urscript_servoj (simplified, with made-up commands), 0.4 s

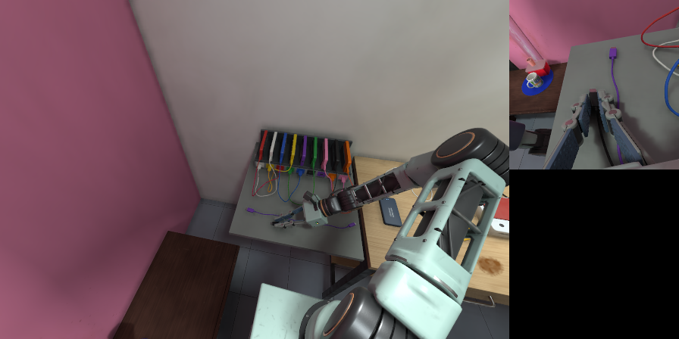R joints 31 71 23 108 -144 -38 25, 385 146 22, -18 77 -61, 97 22 0, 15. Torso joints 413. Base. Camera -5 154 786, 63 16 -76, 24 -97 0
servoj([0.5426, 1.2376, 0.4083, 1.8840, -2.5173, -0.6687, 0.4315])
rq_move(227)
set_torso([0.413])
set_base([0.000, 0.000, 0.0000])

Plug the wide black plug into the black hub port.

servoj([0.5277, 1.2099, 0.3860, 1.8973, -2.4746, -0.6785, 0.4072])
rq_move(255)
set_base([0.000, 0.000, 0.0001])
